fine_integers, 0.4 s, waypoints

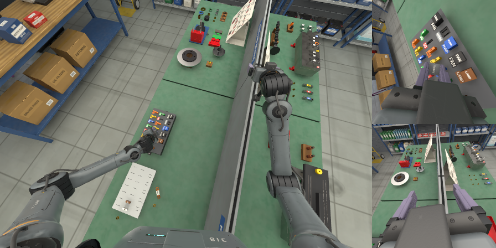R 684 -314 511, 85 -19 -49, -16 -98 9, 94. L 486 234 121, 65 3 -76, -66 -47 -58, 27. Base. Camera 216 3 974, 36 2 -93, 6 -100 0
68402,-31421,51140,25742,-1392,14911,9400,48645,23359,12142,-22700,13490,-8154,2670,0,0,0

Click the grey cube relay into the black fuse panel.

68382,-31431,51096,25749,-1389,14904,9400,55050,17217,12050,-28608,6665,-10638,39,-6,7,0
